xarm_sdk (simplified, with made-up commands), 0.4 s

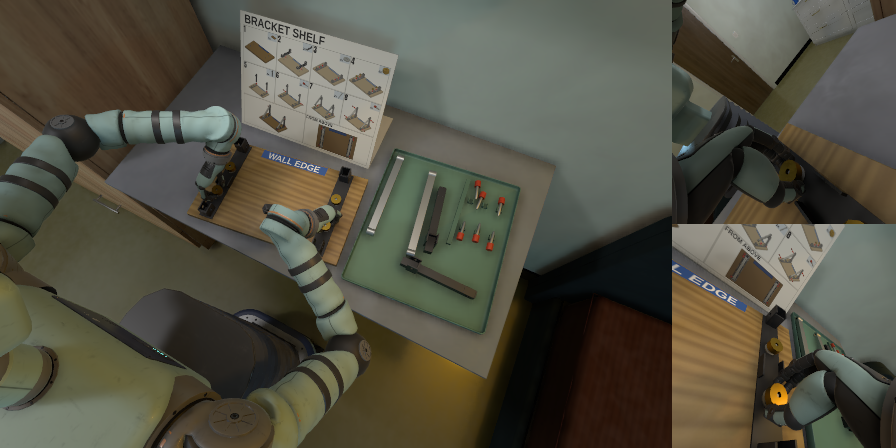R 487 -123 40, 0 0 -100, 90 -43 0, 22, tips 12 22 105, 21 57 106, 5 56 105. L 450 191 38, 0 0 -100, 99 -17 0, 23, tips 14 -21 104, 21 -56 106, 5 -57 105. Base. Camera 235 -331 833, 31 22 -92, 46 -89 -5
right.set_servo_cartesian([487.4, -123.0, 40.1, -179.9, -0.2, 64.6])
right.set_gripper_position(237)
right.move_thumb(12.5, 21.7, 104.6)
right.move_index(20.7, 57.0, 105.8)
right.move_middle(5.0, 56.5, 105.0)
left.set_servo_cartesian([449.7, 191.1, 38.2, 179.8, 0.0, 80.3])
left.set_gripper_position(242)
left.move_thumb(13.8, -20.8, 104.2)
left.move_index(20.6, -55.9, 105.6)
left.move_middle(5.5, -56.6, 105.4)
base.move(0.0, 0.0, 0.0)

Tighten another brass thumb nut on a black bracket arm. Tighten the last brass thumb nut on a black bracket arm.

right.set_servo_cartesian([487.4, -123.0, 49.4, -179.8, -0.2, 84.2])
right.set_gripper_position(347)
right.move_thumb(12.4, 16.0, 104.6)
right.move_index(20.4, 62.5, 105.8)
right.move_middle(5.0, 61.8, 105.1)
left.set_servo_cartesian([449.8, 191.2, 48.7, 179.9, 0.0, 99.9])
left.set_gripper_position(354)
left.move_thumb(12.6, -16.8, 104.2)
left.move_index(19.7, -62.7, 105.6)
left.move_middle(5.5, -62.3, 105.5)
base.move(0.0, 0.1, 0.0)
